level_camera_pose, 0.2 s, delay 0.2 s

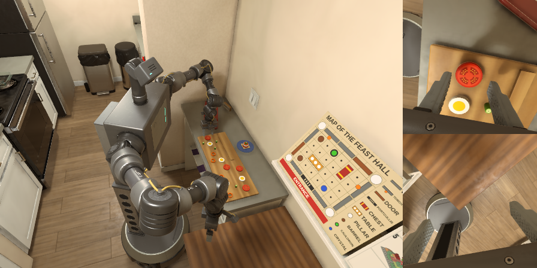R 85 956 448, 0 100 0, -19 0 -98, 110. L 101 1158 1223, 0 100 0, 96 0 28, 53. Base. Camera 1217, 3 69 72, 100 -4 0
R521739362500600500481500402110 L525789556500600500596500528053 B500500500

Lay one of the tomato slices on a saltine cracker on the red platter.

L525791555500600500596500529053
